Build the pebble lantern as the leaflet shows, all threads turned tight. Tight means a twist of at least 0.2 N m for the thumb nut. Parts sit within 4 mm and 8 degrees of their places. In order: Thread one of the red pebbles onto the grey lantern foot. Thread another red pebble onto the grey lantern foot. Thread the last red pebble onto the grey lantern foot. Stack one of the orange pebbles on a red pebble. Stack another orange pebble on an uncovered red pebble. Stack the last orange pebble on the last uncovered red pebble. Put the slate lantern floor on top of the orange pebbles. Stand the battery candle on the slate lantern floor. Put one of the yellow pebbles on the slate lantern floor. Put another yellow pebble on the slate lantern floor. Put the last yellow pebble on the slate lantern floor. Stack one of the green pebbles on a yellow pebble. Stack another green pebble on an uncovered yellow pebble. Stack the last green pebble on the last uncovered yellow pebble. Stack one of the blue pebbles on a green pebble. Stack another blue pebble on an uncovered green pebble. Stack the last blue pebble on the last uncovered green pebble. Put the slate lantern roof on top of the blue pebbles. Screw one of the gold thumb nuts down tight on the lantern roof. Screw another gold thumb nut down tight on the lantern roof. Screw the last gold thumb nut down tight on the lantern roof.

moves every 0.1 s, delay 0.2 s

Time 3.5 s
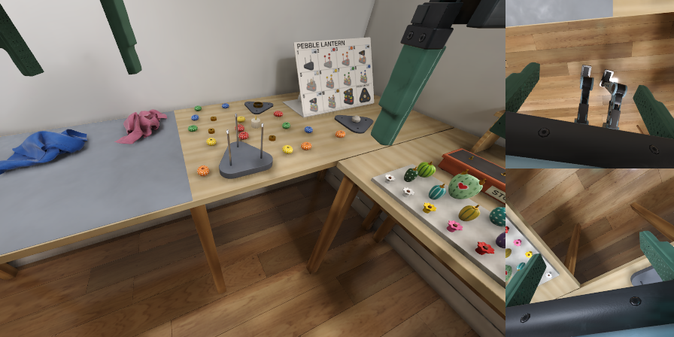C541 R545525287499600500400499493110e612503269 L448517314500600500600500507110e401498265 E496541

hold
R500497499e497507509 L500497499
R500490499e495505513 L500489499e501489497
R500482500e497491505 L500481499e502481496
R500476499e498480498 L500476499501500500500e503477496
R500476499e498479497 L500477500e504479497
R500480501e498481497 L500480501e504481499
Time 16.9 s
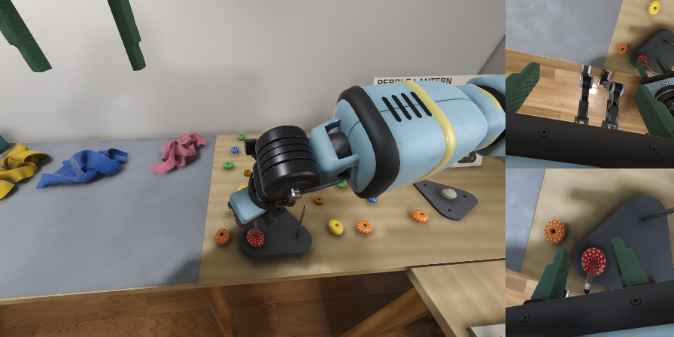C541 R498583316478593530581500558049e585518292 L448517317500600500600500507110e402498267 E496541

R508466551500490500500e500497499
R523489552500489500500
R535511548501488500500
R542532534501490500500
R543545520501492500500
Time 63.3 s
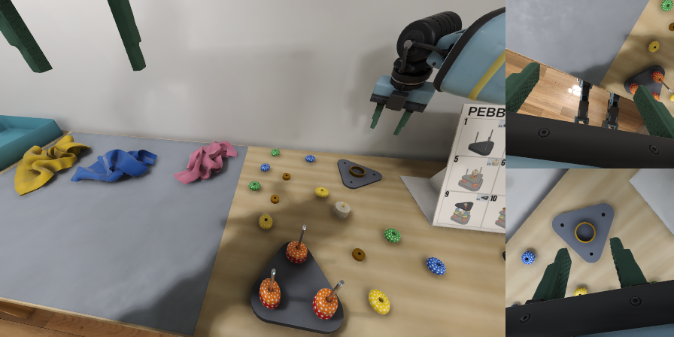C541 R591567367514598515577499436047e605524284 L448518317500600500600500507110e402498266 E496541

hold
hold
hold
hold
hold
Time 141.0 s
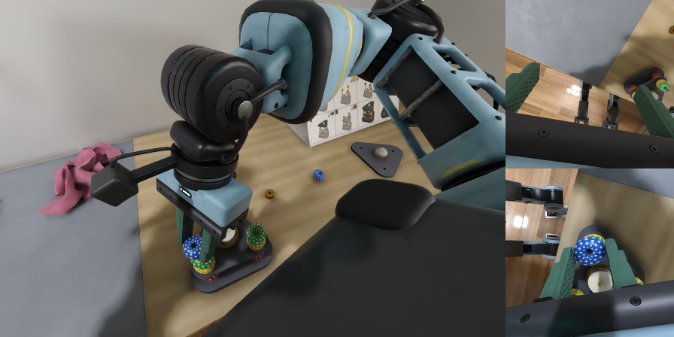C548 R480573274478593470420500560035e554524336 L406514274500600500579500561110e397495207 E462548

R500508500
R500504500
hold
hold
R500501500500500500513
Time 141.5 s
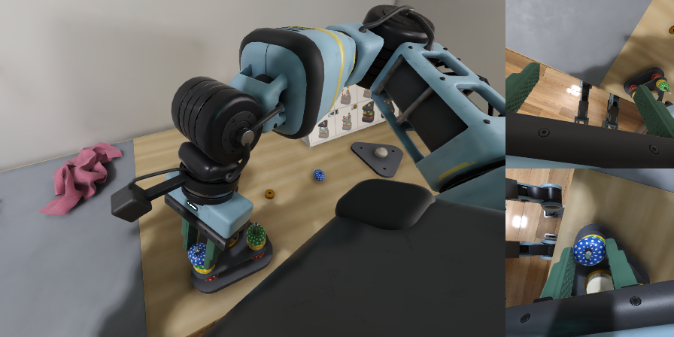C548 R480580274478593470420500560035e553527337 L406514274500600500579500562110e397495207 E462548

hold
hold
hold
R500498500
R502489502
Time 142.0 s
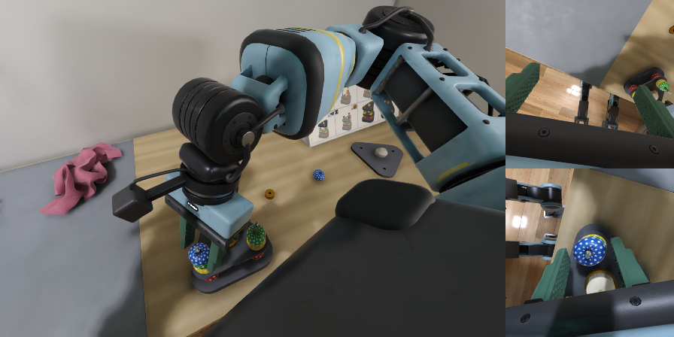C548 R480580274478593470420500560048e553527337 L406514274500600500579500562110e397495207 E462548

R506480506501502499500
R519474516502506498500
R533472528504509497500
R544476537505512495500e557489493
R549483542505514494500e561496489
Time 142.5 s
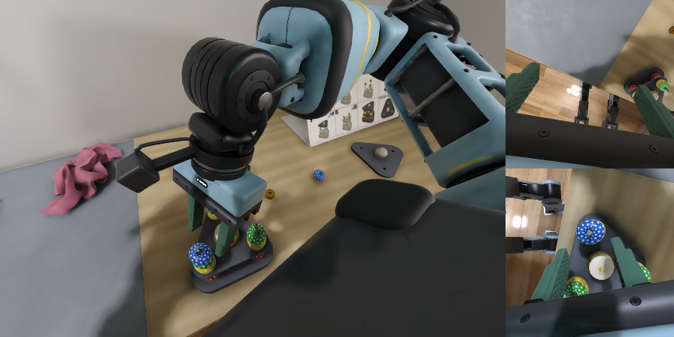C548 R488569281478594475425500566048e565523336 L406515274500600500579500562110e397495207 E462548

R552490544505514494500e563507486
R554496545505515493500e561514483
R555500545505515492500e554517480
R554503545505515492500e551518477
R553511544504514492500
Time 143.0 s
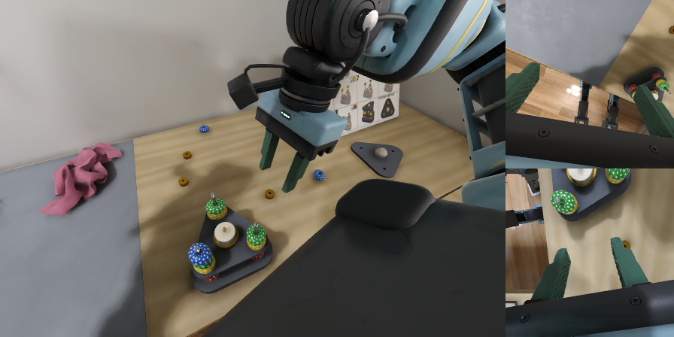C548 R517564305484598489446501584048e598527327 L406515274500600500579500561110e397495206 E462548

R552521543504514492500
R547533539504513493500
R542543535503512493500
R535546529502510494500
R528545523502507495500
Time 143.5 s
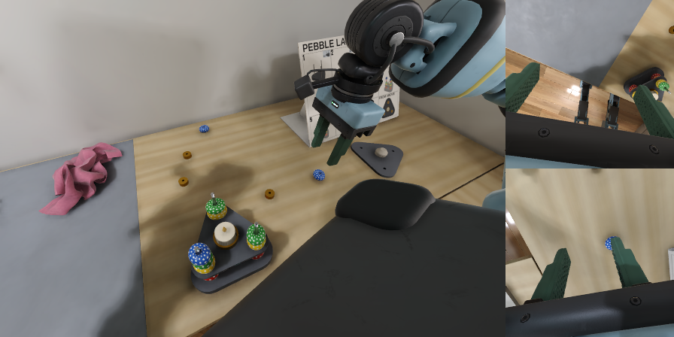C548 R543577326495600498469501595048e619539313 L406514274500600500579500561110e397495207 E462548

R520536516502505496500
R513523510501503498500
R507512505500502499500
hold
hold
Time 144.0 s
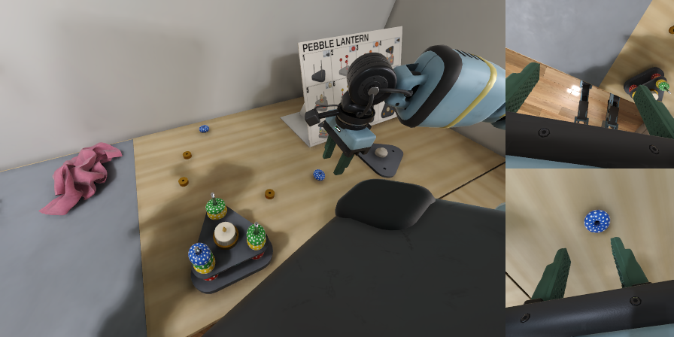C548 R553594334500600499478501597048e625542308 L406514274500600500579500562110e397495206 E462548

hold
hold
R495509502500500500503
R491518504
R489523505
R489525504501499500500
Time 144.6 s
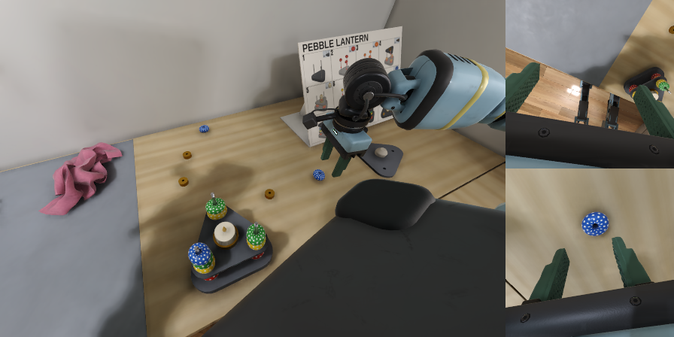C548 R551598335500600499478501598051e623542310 L406514274500600500579500562110e397495207 E462548

R493522503
R498515501
R500507500
hold
hold
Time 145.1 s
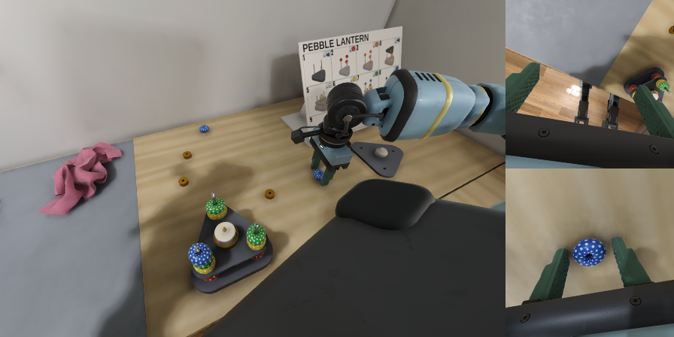C548 R548607336500600500477500597051e620543313 L406514274500600500579500561110e397495207 E462548

R500500500500500500460
R501500500500500500460
R501500500500500500460
R500500500500500500490
R499498500500500500490
R497490499500499500490
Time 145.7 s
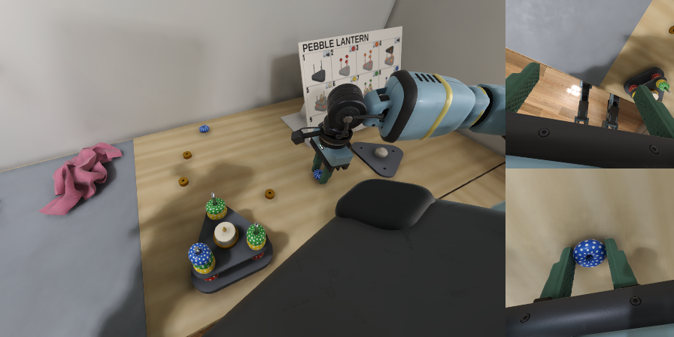C548 R548607336500600500477500597035e620543313 L406514274500600500579500562110e397495207 E462548

R494481497500495500500
R482477492500486500500
R468474486499477500500e477489521 Le500500500
R461473483499472500500
R459471483500470500500
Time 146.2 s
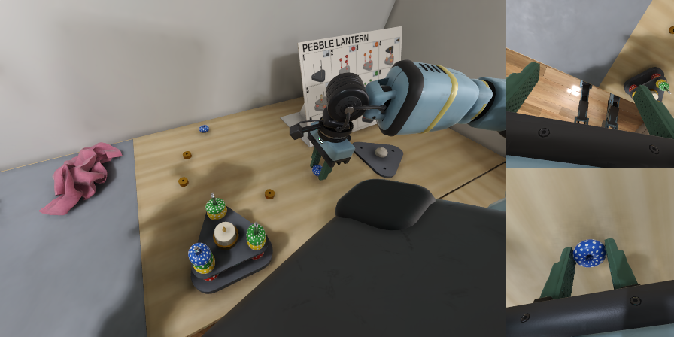C548 R542599333500600500463500593035e615540318 L406514274500600500579500562110e397495207 E462548

R460470481500470500500
R460468482499471500500
R461468483499472500500e459478518
R460467482500471500500
R460467482500471500500
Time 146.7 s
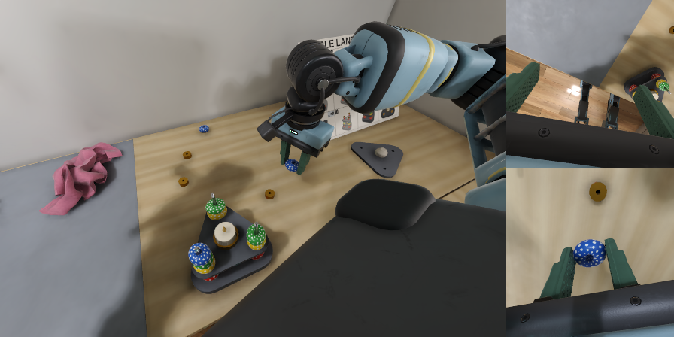C548 R520582324501600500419501558035e593531330 L406514274500600500579500562110e397495207 E462548

R460470482499471500500
R457476481499469501500e452483506
R455484480500467501500e449485503
R455493480500467500500e451491502
R460502482500470500500e455498500
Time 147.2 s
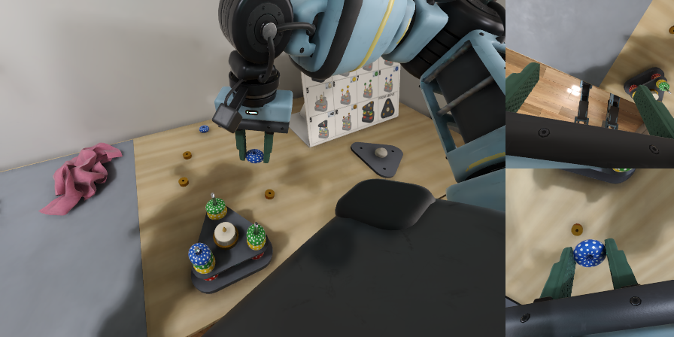C548 R497566313500600500400500503035e567520335 L406514274500600500579500562110e397495207 E462548

R470507486500477501500e467502499
R480507491500485501500
R491504496499493500500
R497502499
hold
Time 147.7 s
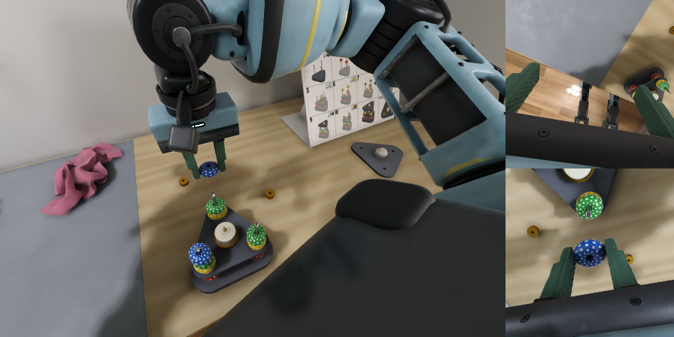C548 R480568306500600500408500460035e550520335 L406514274500600500579500562110e397495207 E462548

hold
R504500492
R507500484
R507501483
R506503487500500500500
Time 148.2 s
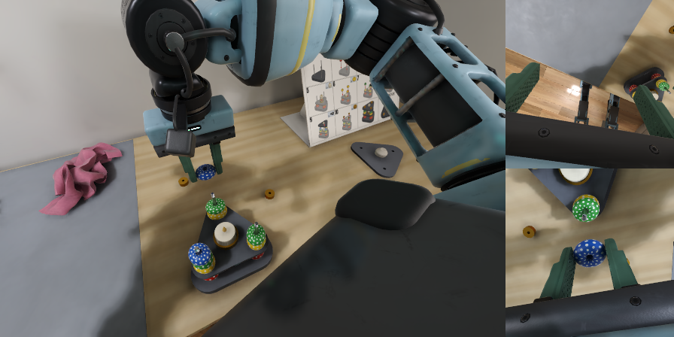C548 R481568303501600499408500460035e550520335 L406514274500600500579500561110e397495206 E462548

R504505492
R502506495
R501508498
R500509499
R500509500
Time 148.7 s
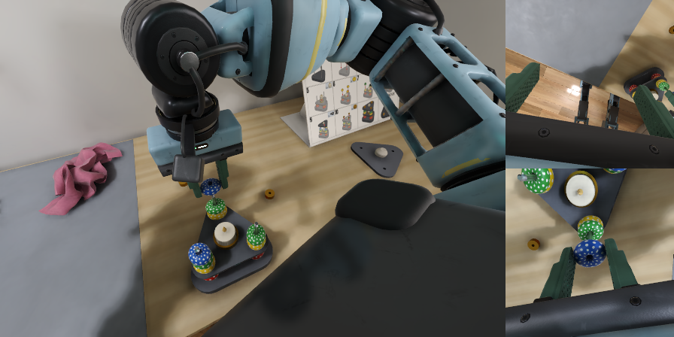C548 R483571298501600500408500460035e550521335 L406514274500600500579500562110e397495207 E462548

R500510500
R500515500e500504501
R500518500
R500514500
R500508501
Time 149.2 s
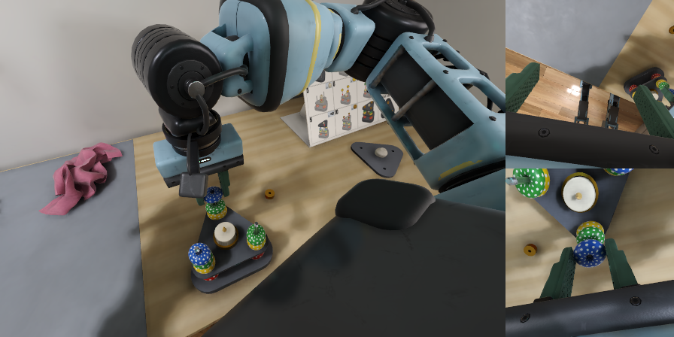C548 R483577298501600500408500460035e549524336 L406514274500600500579500561110e397495207 E462548

R500504500
hold
hold
R500500500500500500513
hold
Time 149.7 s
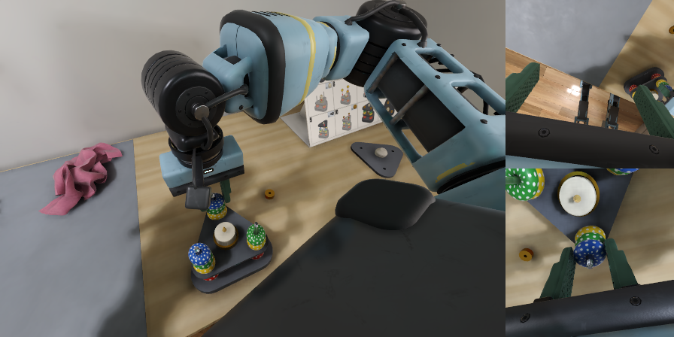C548 R483581298500600499408500460035e549526336 L406515274500600500579500562110e397495207 E462548

hold
hold
R499495502500502500500
R499487506500505500500
R497487516498515500500
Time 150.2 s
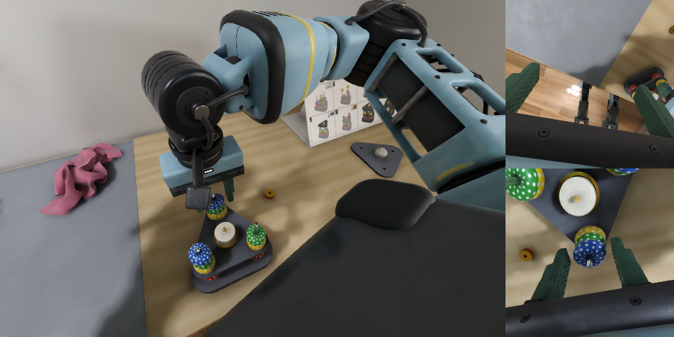C548 R483581298500600499408500460048e549526336 L406515274500600500579500562110e397495207 E462548

R493495530497530499500
R490503539495539499500e508502501
R490508542495541500500
R490508542496542501500
R490509542496542502500
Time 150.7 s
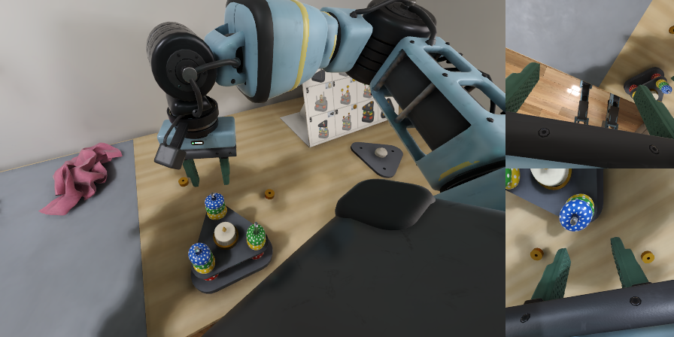C548 R480577310500600494400500500048e553525336 L406514274500600500579500562110e397495206 E462548

R490510542496542503500
R489509542497542504500e505504501
R489509542498542504500
R489509542498542504500
R490510543498543505500
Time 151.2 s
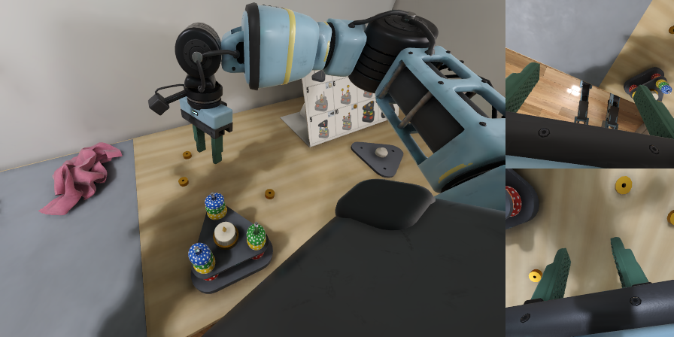C548 R473582336488599490437500578048e557529337 L406514274500600500579500561110e397495206 E462548

R490509543500542505500
R490509543501543505500e496501500
R489508542502542506500e491499500
R488508543503542506500
R489508542503542505500
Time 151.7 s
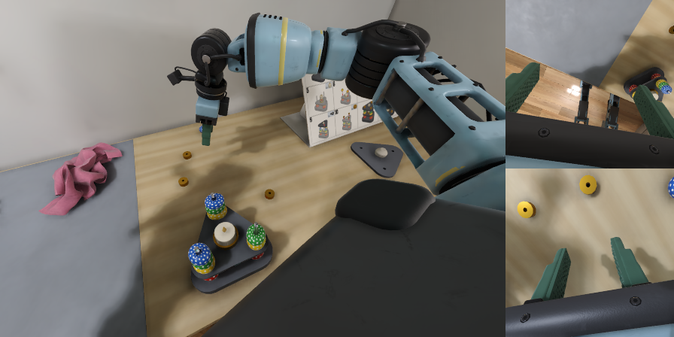C548 R468588360475597503515501599048e555532338 L406514274500600500579500562110e397495207 E462548

R489508542504542504500
R489508542505541504500
R491507536505536503500
R493505526504527502500
R495503515502516501500
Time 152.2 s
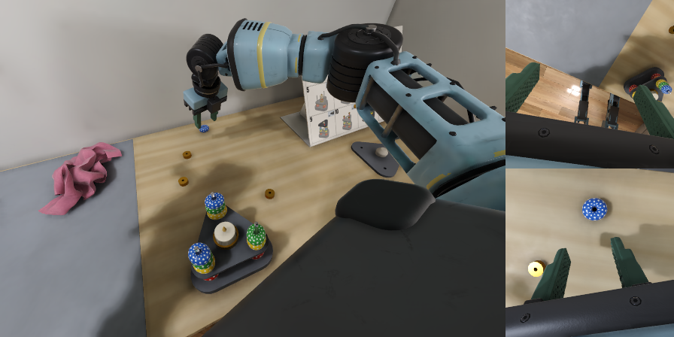C548 R463592383480594528581500559048e542534336 L406514274500600500579500562110e397495207 E462548

R498501506501506501500
R500500501501501500500
hold
hold
hold
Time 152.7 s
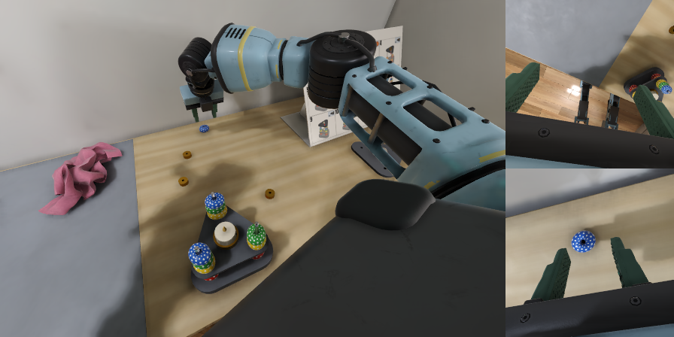C548 R461593389485593534591500541048e537534335 L406514274500600500579500561110e397495207 E462548

R496508501500495500503
R492516502500491500500
R491523502500489500500
R492524502500489500500
R495521501
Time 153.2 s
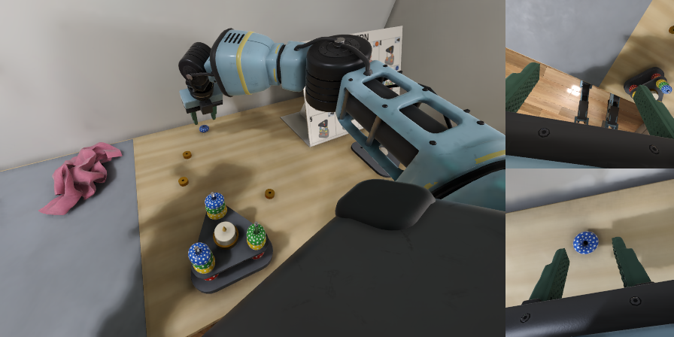C548 R459598390482593532587500549051e535539334 L406514274500600500579500562110e397495207 E462548

R498514500500498500500
R500507500
hold
hold
hold
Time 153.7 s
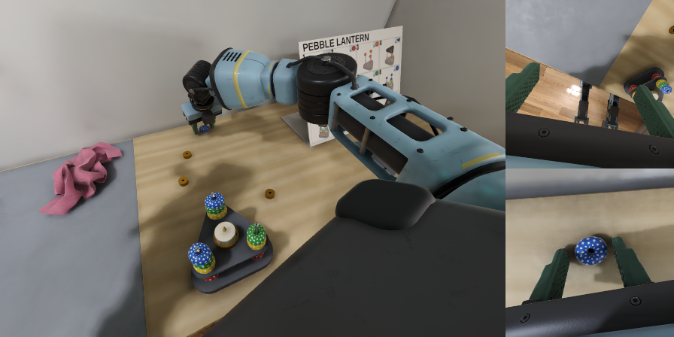C548 R457606390480593531583500556051e533543334 L406514274500600500579500562110e397495207 E462548

R500500500500500500460
R500500500500500500460
R500500500500500500460
R500500500500500500490
R501495499500499500490
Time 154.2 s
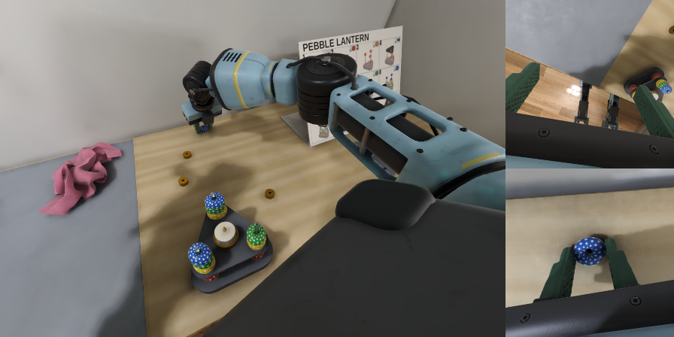C548 R457606390480593531583500556036e533543334 L406514274500600500579500562110e397495207 E462548

R504486498500497500490
R512480492500488500500e525486507
R525480483499474500500e548484510
R534483475499464500500
R537486471499460500500
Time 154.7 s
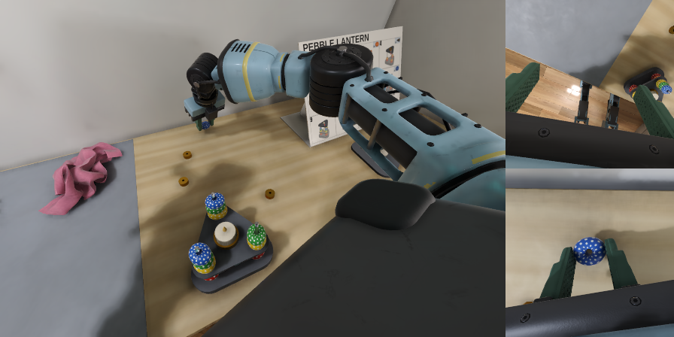C548 R463599386474593526570499572035e545538337 L406515274500600500579500561110e397495207 E462548

R536486468498457500500
R532485467498457500500
R527483465499457500500
R523482463499456500500
R520481462499456500500
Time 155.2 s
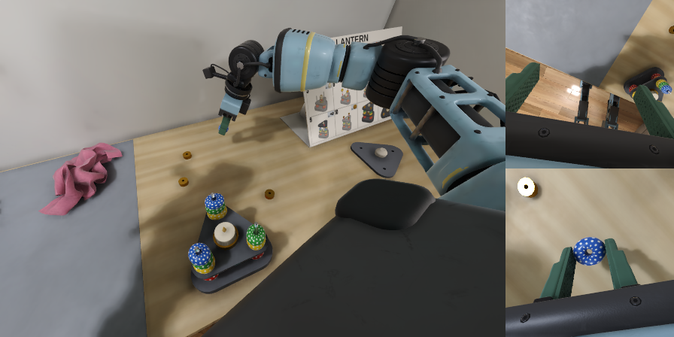C548 R479592371463593503507500600035e568537338 L406515274500600500579500561110e397495207 E462548

R517480461499456499500e508493498
R515479460499457499500
R514478460499457500500
R514478460499456500500
R514478460499456499500
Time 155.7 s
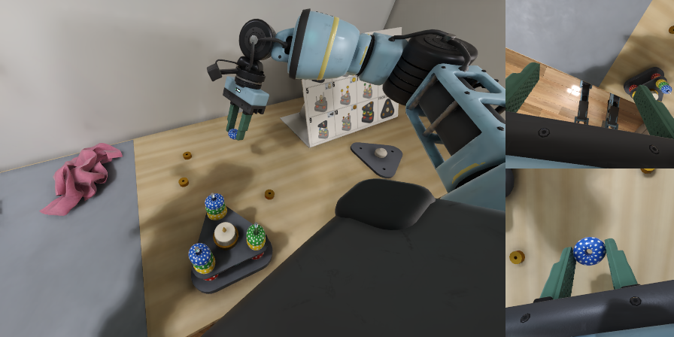C548 R490580348475593473426500567035e576535337 L406515274500600500579500562110e397496207 E462548

R513478460499457499500e490490501 Le501500500
R513478461499457500500e488490501
R512480460499456500500e485492501
R510483459499457499500e482492501
R507487458499457499500e477492501
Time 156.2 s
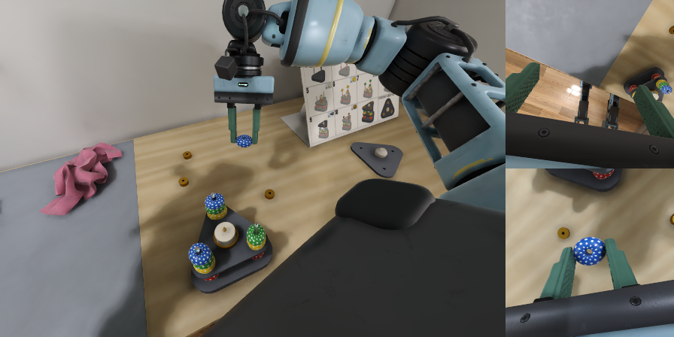C548 R497568326503593463400499491035e571531337 L406515274500600500579500562110e397495206 E462548

R503490458499457500500e474485499
R499495457499458500500e471476496
R496500456500459500500e466476494
R493503456500459500500e461476491
R490507456499460500500e455482489
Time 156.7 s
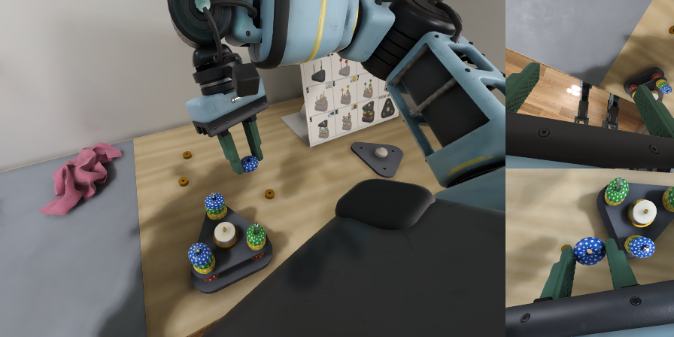C548 R499564302529593477438500421035e556521336 L406514274500600500579500562110e397495206 E462548

R490508462499467500500e458493490
R492507472500476500500e468498492
R495504484500486500500
R498501494
R500500499499499500500
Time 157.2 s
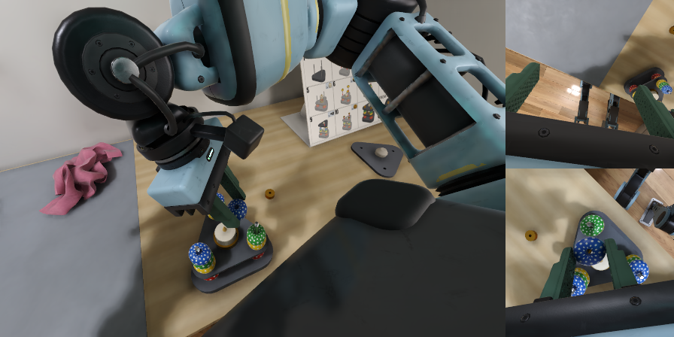C548 R495567285538592496488500401035e537516331 L406514274500600500579500562110e397495206 E462548

hold
hold
R508501500
R517501499500501500500
R518501499
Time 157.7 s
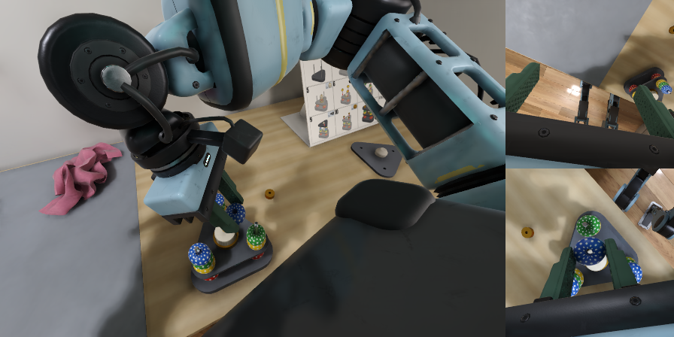C548 R496567284538592495489499401035e538516331 L406514274500600500579500562110e397495206 E462548

R514502499
R508504499
R505506499
R502507500
R501508501
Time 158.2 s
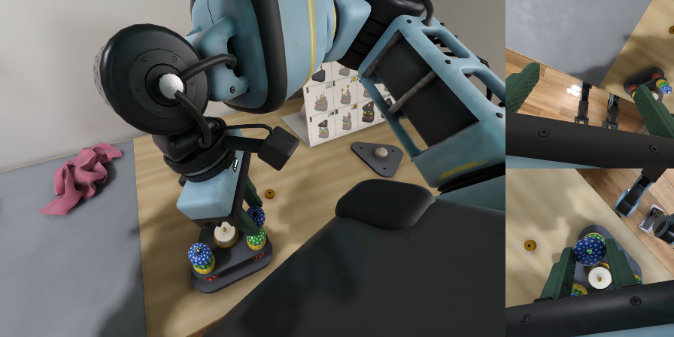C548 R502569284538592495489499401035e543518333 L406514274500600500579500562110e397495206 E462548

R500509500
R500511500
R500515500e499504501
R500518500
R499514500501500501500
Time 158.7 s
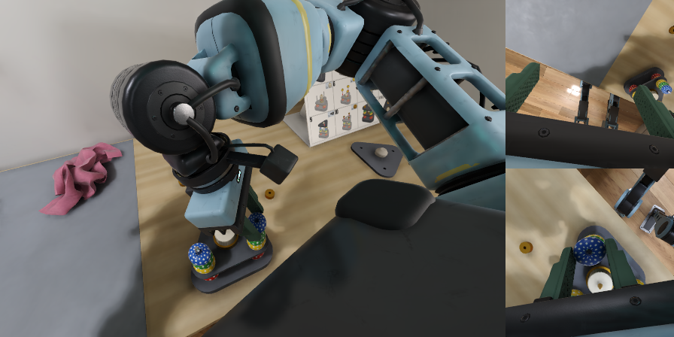C548 R503576284538592495488499401035e542521334 L406514274500600500579500561110e397495206 E462548

R500509500
R500504500500500500500
hold
hold
R500500500500500500513
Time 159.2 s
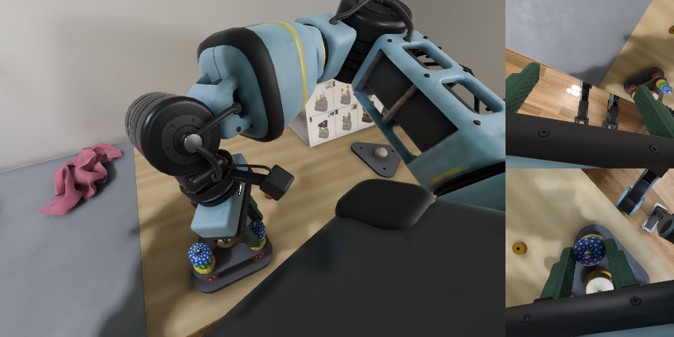C548 R502580284538593495488500401035e541523334 L406514274500600500579500562110e397495206 E462548

hold
hold
hold
R496497500
R488491501
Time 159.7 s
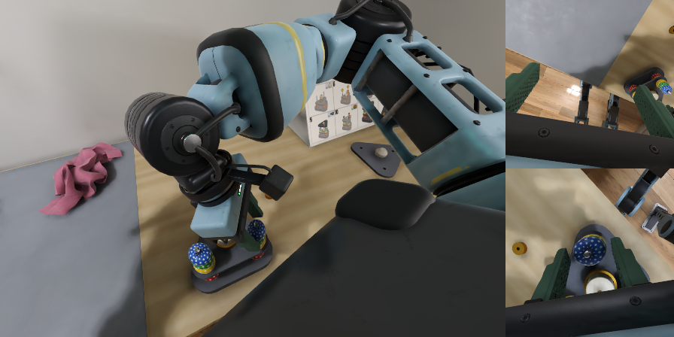C548 R502580284538593496488500401048e541523334 L406514274500600500579500562110e397495206 E462548

R485486510500505501500
R489484523500512502500
R501486538501521503500e536496506
R515491550502528504500e555499507
R528497554502534504500e568506505
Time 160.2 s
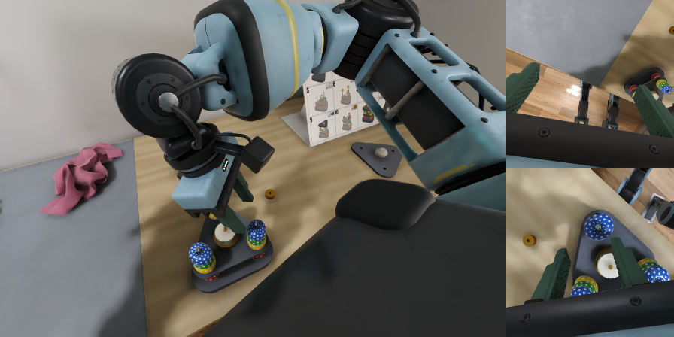C548 R498573293534594490471500404048e548521335 L406515274500600500579500562110e397495206 E462548

R535501552503536504500e572511500
R540505548504537504500e572514493
R545509543505537503500e571515486
R549512540506538502500
R551513536506538502500
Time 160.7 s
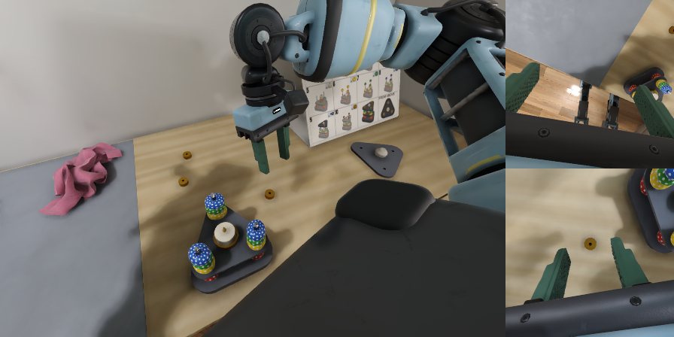C548 R518574321514596478416500445048e587527333 L406514274500600500579500562110e397495206 E462548

R552515535506538501500
R552515534506538500500
R552515533506538500500
R552514532506537499500
R555514530506537497500
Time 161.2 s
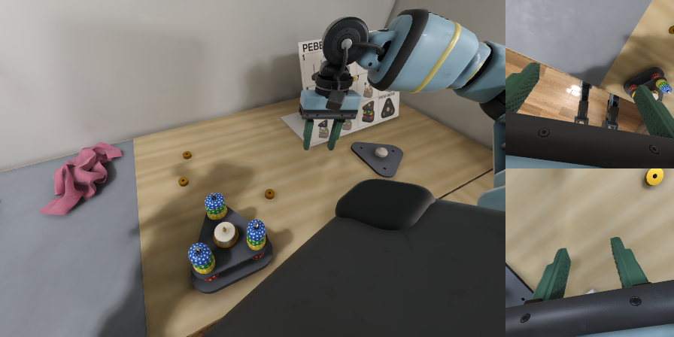C548 R546582340497599484401500516048e617539316 L406514274500600500579500562110e397495206 E462548

R557513525505537497500
R559511519505535497500e523515467
R561510514504534496500e521515468
R558508509503532496500e518513469
R552507505503527496500e513509475
